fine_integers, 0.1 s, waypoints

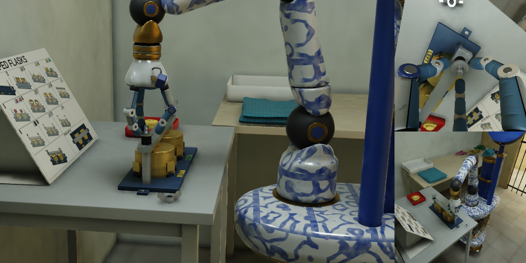R 426 132 139, 2 -1 -100, 100 -3 2, 38, tips 0 -27 146, 23 13 146, -23 13 147. Base. Camera 222 1305 420, 8 -97 -24, -100 -8 2
42610,13173,13932,22438,21745,138,3770,0,-2702,14629,2305,1317,14620,-2350,1326,14660,0,0,0

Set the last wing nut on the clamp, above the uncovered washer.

41257,14914,17411,22441,21749,117,3821,0,-2727,14637,2329,1311,14610,-2303,1351,14608,3,-21,-9
